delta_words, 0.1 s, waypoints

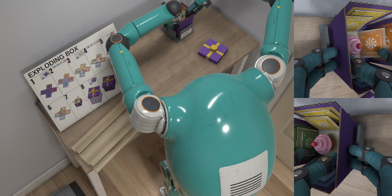R 206 1136 1194, -51 86 1, 63 36 69, 13, tips 0 -13 145, 12 17 146, -12 17 146. L 132 1137 1131, 10 85 51, 81 -37 46, 8, tips 0 9 144, 12 -17 145, -12 -16 146. Base. Camera 2021, 0 85 52, 100 0 0

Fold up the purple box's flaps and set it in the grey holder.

R left 5 up 10 away 5 tipnear 3 tipright 2 open 2t500497500i500498500m500498500 L left 5 up 10 away 5 tipnear 4 tipright 3 open 3t500506501i500503500m500502500 B500500500
